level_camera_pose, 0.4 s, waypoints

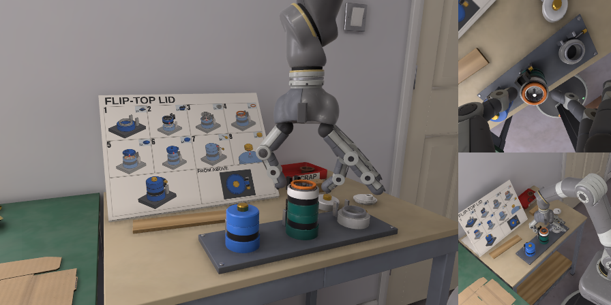R 140 188 570, 3 100 -1, 95 -3 -32, 63, tips 0 -44 169, 30 124 157, 0 42 172, -30 122 159. Base. Camera 303, 0 22 97, 100 0 0
R535547393503600499595497468063t500500500i500500500m500500500r500500500 B500500500

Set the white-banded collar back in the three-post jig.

R535550392500600500594500466064t500499500r500503497
